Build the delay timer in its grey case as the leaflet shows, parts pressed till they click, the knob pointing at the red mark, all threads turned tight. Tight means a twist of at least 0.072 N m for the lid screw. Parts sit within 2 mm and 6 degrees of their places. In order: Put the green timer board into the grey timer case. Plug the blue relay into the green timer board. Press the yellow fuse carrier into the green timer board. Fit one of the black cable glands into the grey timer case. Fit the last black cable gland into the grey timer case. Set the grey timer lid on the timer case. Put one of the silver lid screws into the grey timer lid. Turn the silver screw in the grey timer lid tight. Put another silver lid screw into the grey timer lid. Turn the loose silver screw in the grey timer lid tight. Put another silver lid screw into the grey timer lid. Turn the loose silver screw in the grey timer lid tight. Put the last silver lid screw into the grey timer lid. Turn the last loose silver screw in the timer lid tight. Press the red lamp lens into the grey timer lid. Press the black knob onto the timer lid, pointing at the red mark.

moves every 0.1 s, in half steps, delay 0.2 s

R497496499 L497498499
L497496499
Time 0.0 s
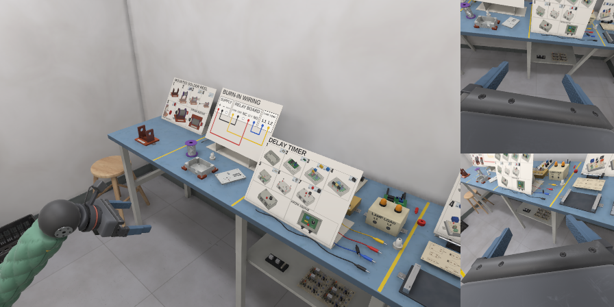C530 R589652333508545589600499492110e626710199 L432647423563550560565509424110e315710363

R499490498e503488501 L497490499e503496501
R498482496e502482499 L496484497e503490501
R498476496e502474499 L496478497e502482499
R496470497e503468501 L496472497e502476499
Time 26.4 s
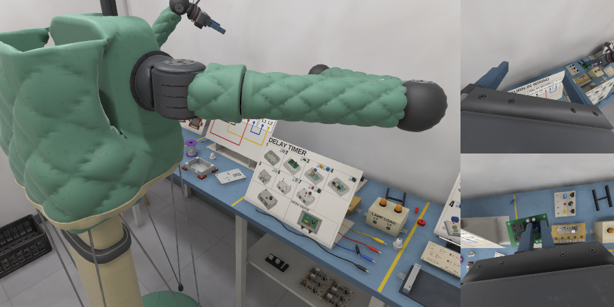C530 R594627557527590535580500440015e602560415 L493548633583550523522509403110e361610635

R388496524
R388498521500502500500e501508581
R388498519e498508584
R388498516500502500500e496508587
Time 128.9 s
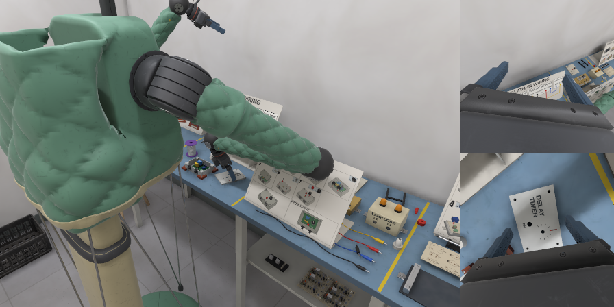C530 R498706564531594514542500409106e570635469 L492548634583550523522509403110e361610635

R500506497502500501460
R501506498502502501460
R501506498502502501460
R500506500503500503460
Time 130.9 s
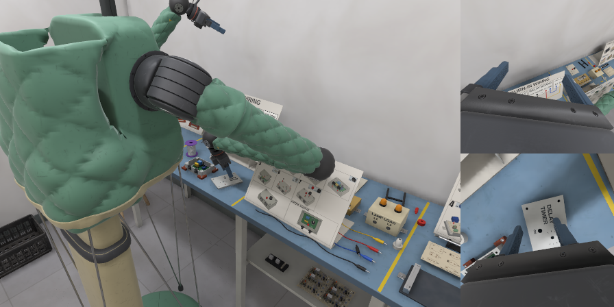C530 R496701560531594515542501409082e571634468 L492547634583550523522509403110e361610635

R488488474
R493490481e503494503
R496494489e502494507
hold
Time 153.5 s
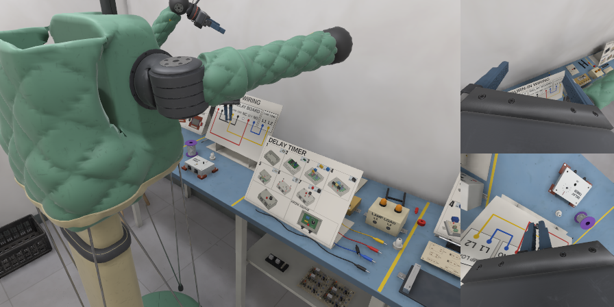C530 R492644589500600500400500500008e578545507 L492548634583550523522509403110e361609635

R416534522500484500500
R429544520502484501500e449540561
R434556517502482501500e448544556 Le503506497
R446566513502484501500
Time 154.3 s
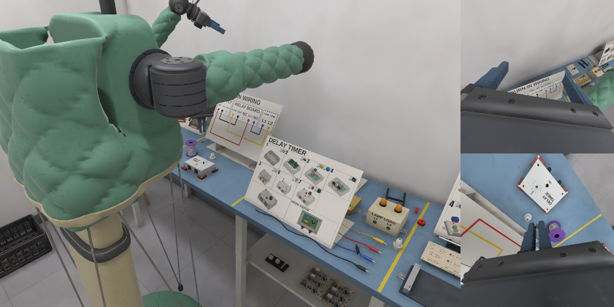C530 R464668598500600499403500476008e558562530 L492548634583550523522509403110e361609635

R475584504503486500500
R482568503500488500500
R485550502502492501500
R489534501
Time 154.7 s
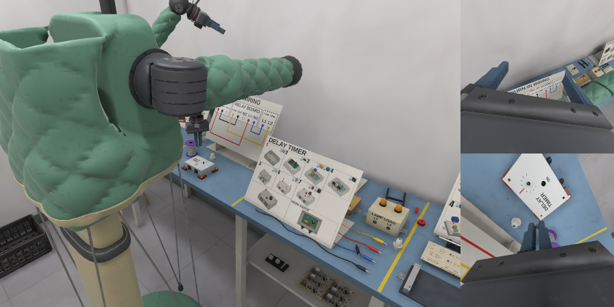C530 R458687599500600499406500466008e551575535 L492548634583550523522509403110e361609635

R493526499501498498500
R493518499
R494514498500500500500
R497506497
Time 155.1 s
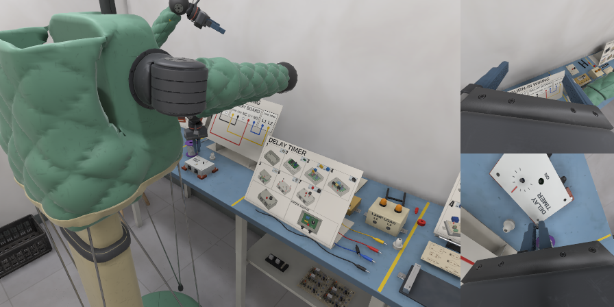C530 R457693600501600500407500464008e548579536 L492548634583550523522509403110e361609635

hold
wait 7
R501498496
hold
hold
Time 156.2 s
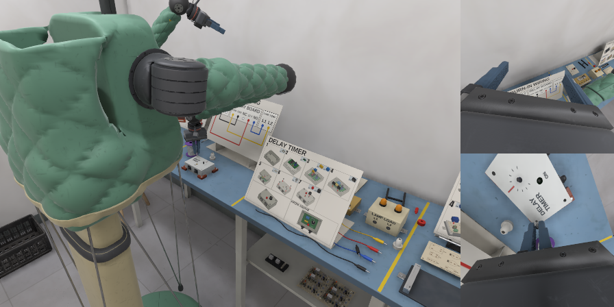C530 R456695600500600500407500464008e548580536 L492548634583550523522509403110e361609635

hold
R501504498
R501512498
R501514496
R501510496
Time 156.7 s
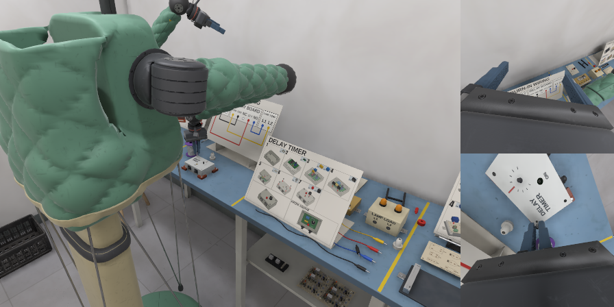C530 R457696600500600500407500464008e548581536 L492548634583550523522509403110e361609635

R500504497
hold
hold
hold
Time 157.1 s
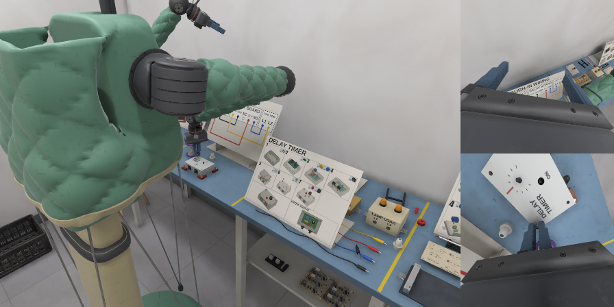C530 R456698600500600500407500464008e547582536 L492548634583550523522509403110e361609635

R501504496
R501510496
hold
R500502497500508500500
R501502498500546500500
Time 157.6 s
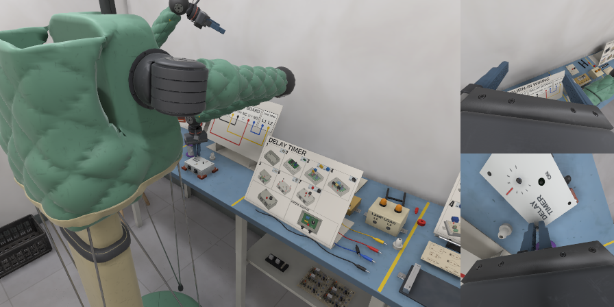C530 R457699600500600500407500464008e547583536 L492548634583550523522509403110e361609635

R501502498500588500500
R501502498502610501500
R501502498502616501500
R501502498500616500500
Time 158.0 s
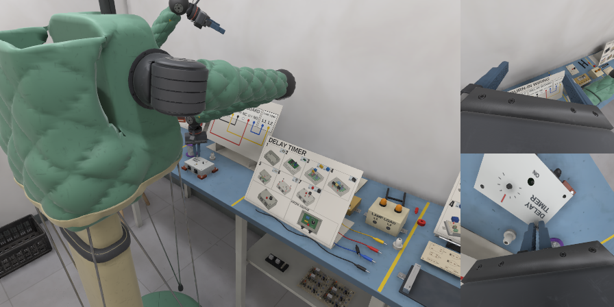C530 R456699600500600500400500506008e548588533 L492548634583550523522509403110e361609635

R501500498500616500500
R501500498500616500500
R503500497501616498500
R501500496501616498500
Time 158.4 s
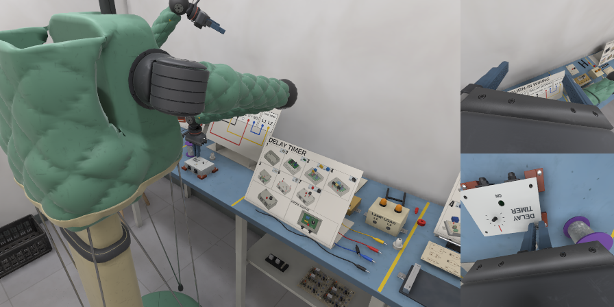C530 R456699600500600500437500578008e550597529 L492548634583550523522509403110e361609635

R501500496500618500500e496548480
R501500496500614500500
R501500496500616500500
R501500496500618500500
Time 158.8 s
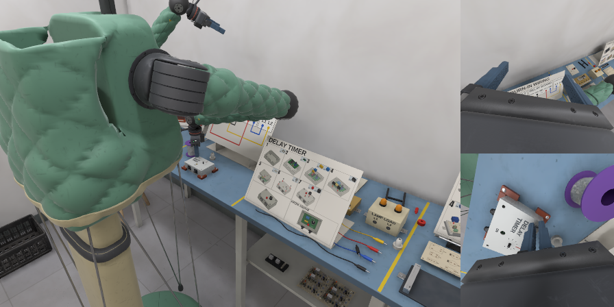C530 R456699600500600500516500599008e550605524 L492548634583550523522509403110e361609635

R502500494500616500500
R502500494500614500500
R502500494500618500500
R501500496500614500500
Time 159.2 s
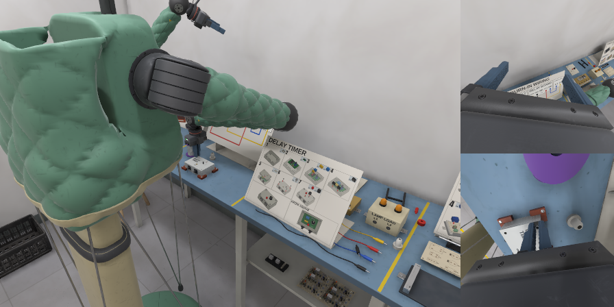C530 R456699600500600500584500554008e549617518 L492548634583550523522509403110e362609635

R501500496500614500500
R501500496500616500500
R500500494500614500500
R500500494500614500500
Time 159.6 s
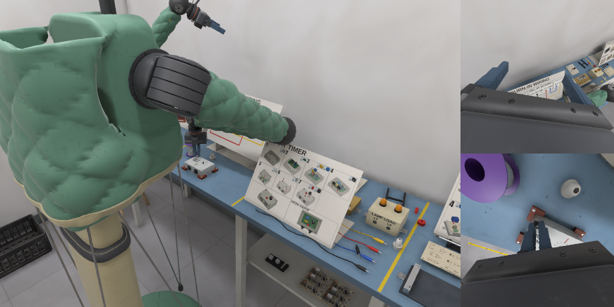C530 R457699600500600500596500474008e546629512 L492548634583550523522509403110e362609635

R500500494500614500500
R500500494499616502500
R498500496499610502510
R498502496499568502508
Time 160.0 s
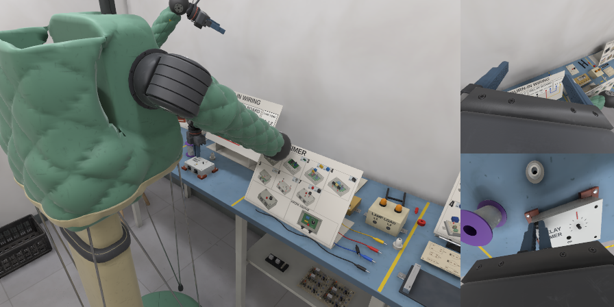C530 R457699600500600501545500411008e540642504 L492548634583550523522509403110e361609635

R498502496500526500500
hold
R501498498500492500500
R501498498500454500500
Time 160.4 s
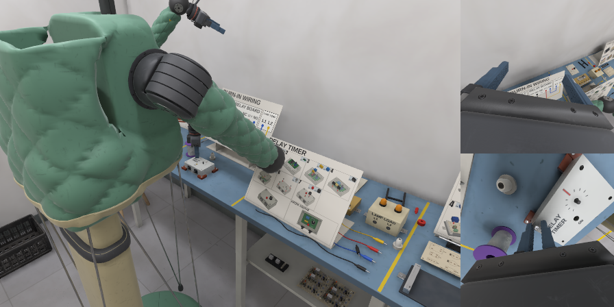C530 R457700600500600500505500400016e536647502 L492548634583550523522509403110e361609635

R500498497500412500500
R501498498500390500500
R501498498500386500500
R503498497500386500500
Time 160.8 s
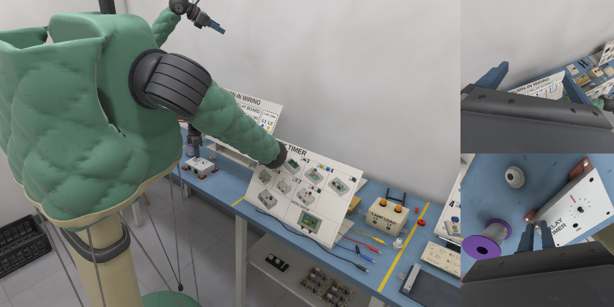C530 R456700600500600500546500411016e541639507 L492548634583550523522509403110e361609635

R501498496500384500500
R500498497500388500500
R500498497500384500500
R501498496500388500500
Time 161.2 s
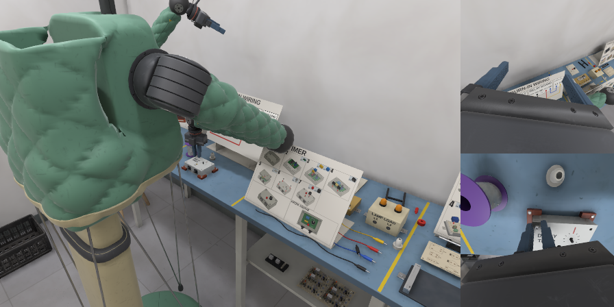C530 R457700600500600500597500475016e547625514 L492548634583550523522509403110e361609635

R501498496500386500500
R501498496500388500500
R501498496500386500500
R500498497500384500500
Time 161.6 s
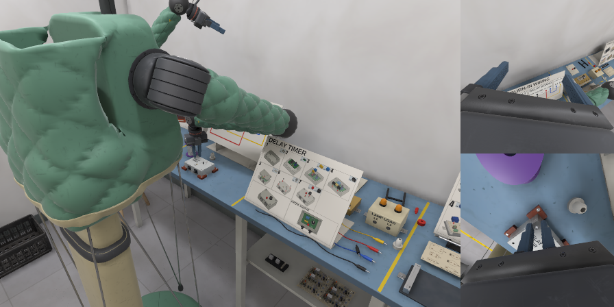C530 R456700600500600500584500555016e550614520 L492548634583550523522509403110e361609635

R500496497500386500500
R501498498500388500500
R501498498500386500500
R500496497501388498500
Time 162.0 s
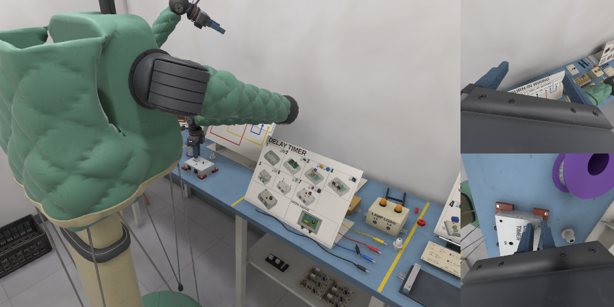C530 R457700600500600500515500599016e550603526 L492548634583550523522509403110e361609635

R500496497501386498500
R500498497500386500500
R500498497500386500500
R501496498500386500500
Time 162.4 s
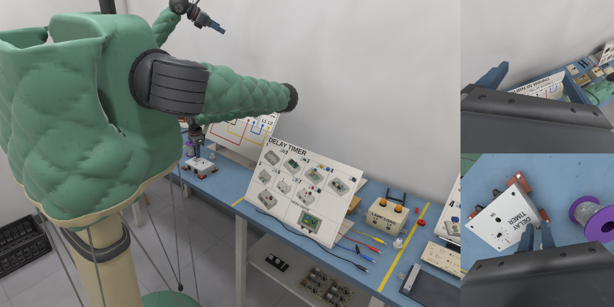C530 R457700600500600500438500578016e549593531 L492548634583550523522509403110e361609635

R500496497500386500500
R500498500500388500500
R498498496500384500500
R498496499501386498500
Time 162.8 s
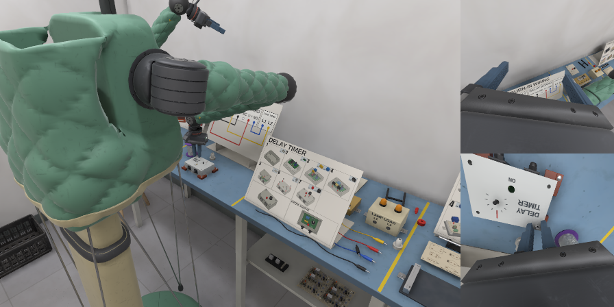C530 R457700600500600500401500517016e548587534 L492548634583550523522509403110e361609635

R500496497501394498500
R500498497500434500500
R500498497500472500500
hold
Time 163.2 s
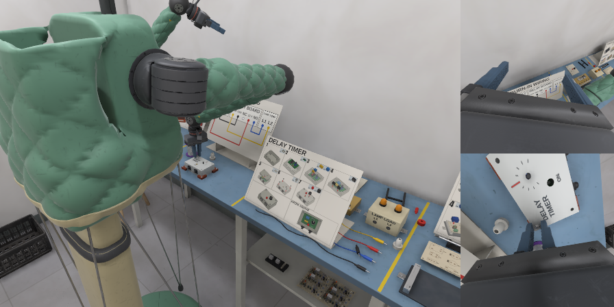C530 R457700600500600500424500434016e546579538 L492548634583550523522509403110e361609635

R500496497500500500484
hold
hold
hold
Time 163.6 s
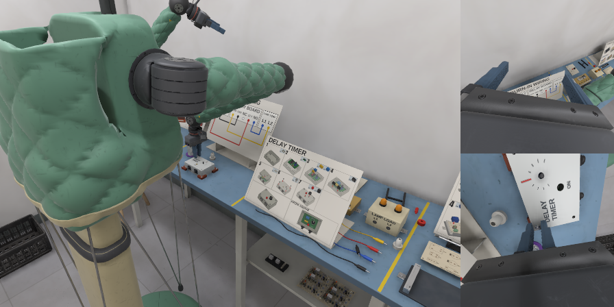C530 R457700600500600500428500431016e546579538 L492548634583550523522509403110e362609635

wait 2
R500498497
R500498497500508500500
R500498497500546500500
R500498497500588500500
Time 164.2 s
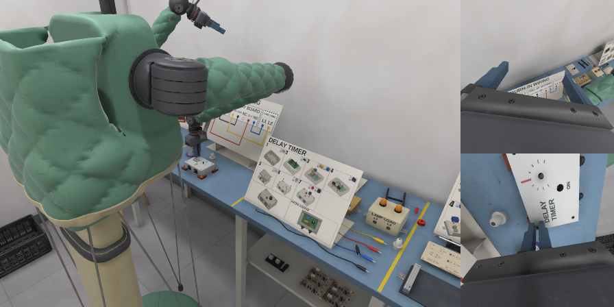C530 R457700600500600500428500431008e546579538 L492548634583550523522509403110e361609635

R500498497500612500500
R500498497500614500500
R500498497500616500500
R500498497501616498500
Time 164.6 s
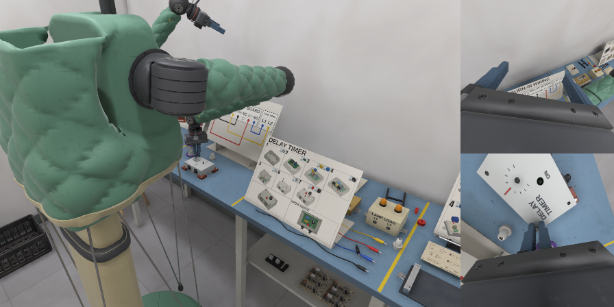C530 R457700600500600500401500487008e547585535 L492548634583550523522509403110e361609635

R500498497500616500500
R501498496502614501500
R501498496502616501500
R500498497500616500500
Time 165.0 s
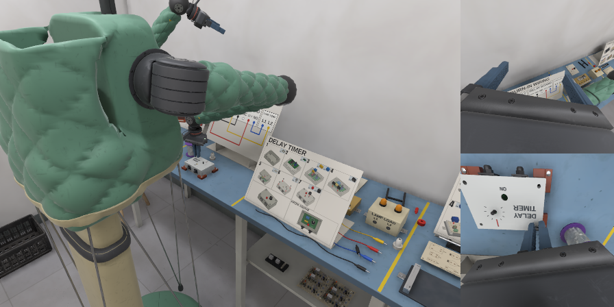C530 R456700600500600500424500565008e549593531 L492548634583550523522509403110e361609635

R500498497500614500500
R501498496500614500500
R501498496500614500500
R501498496500614500500
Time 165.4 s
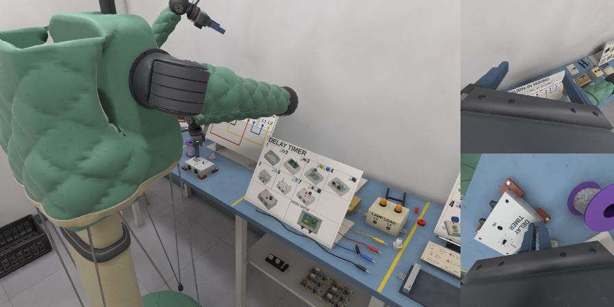C530 R456700600500600500499500600008e550603526 L492548634583550523522509403110e361609635

R501498496500612500500
R501498496500616500500
R501498496500614500500
R500500494500614500500
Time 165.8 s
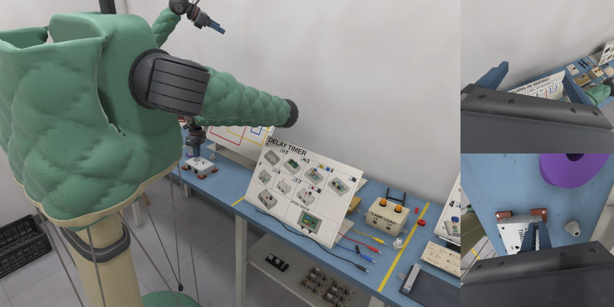C530 R457700600499600500573500568008e550614520 L492548634583550523522509403110e362609635

R500500494500616500500
R500498494500616500500
R501498496500616500500
R501500496500616500500
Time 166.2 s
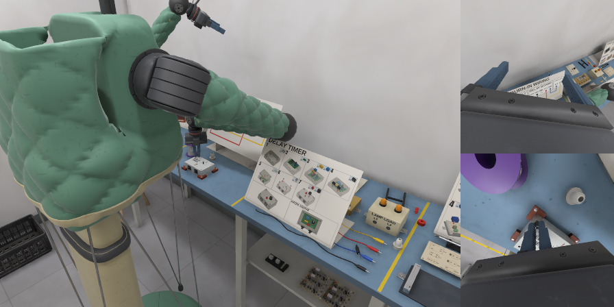C530 R457700600500600500600500492008e547626513 L492548634583550523522509403110e361609635

R500500494500614500500
R500498494500612500500
R498498496500616500500
R500498497500614500500
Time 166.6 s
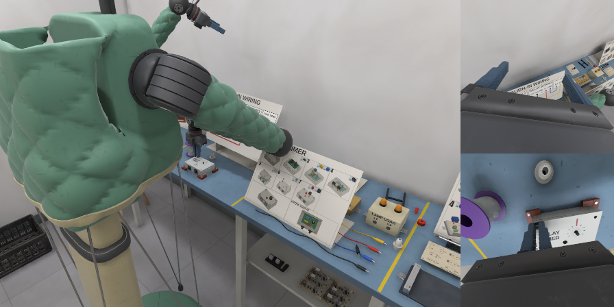C530 R457700600500600500561500420008e542639506 L492548634583550523522509403110e361609635

R500498497500614500500
R498498496500598500510
R498498496500522500508
R500498497500438500500
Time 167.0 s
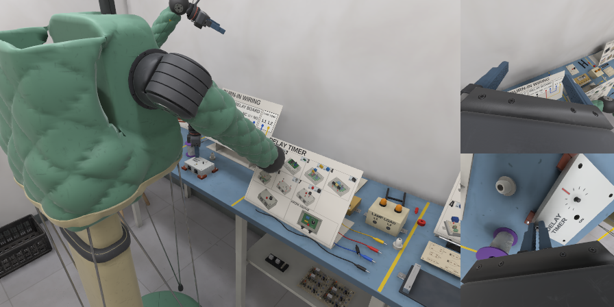C530 R457700600500600500483500402008e533651499 L492548634583550523522509403110e362609635

R501498498501394498500
R501498498500386500500
R500498497500384500500
R500498497500384500500
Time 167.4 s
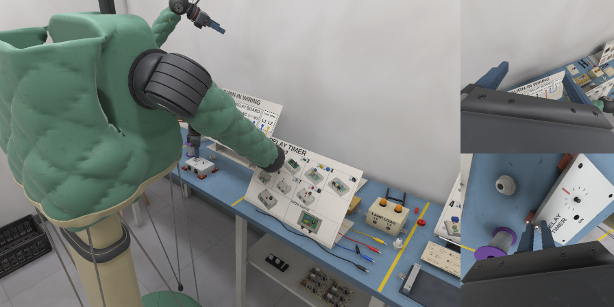C530 R457700600500600500524500403016e540642505 L492548634583550523522509403110e361610635

R500498497500384500500
R500498497500386500500
R501498496500384500500
R501498496500384500500
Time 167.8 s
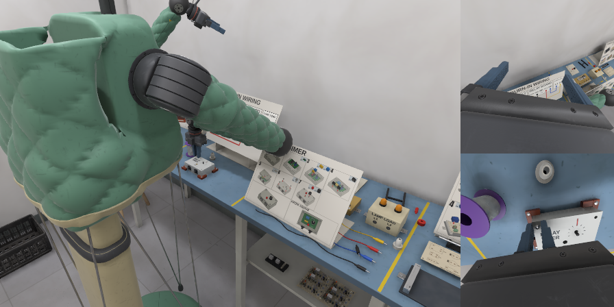C530 R456700600500600500588500453016e546628512 L492548634583550523522509403110e361609635

R501498496500386500500
R501498496500386500500
R501498496500386500500
R500498497498386499500
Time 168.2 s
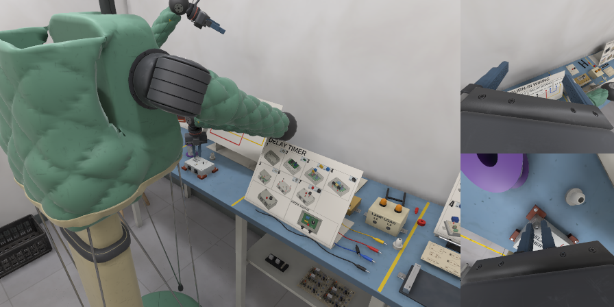C530 R457700600500600500594500535016e549616519 L492548634583550523522509403110e361609635

R500498497498384499500
R500498497500386500500
R501498496500386500500
R501498496500384500500
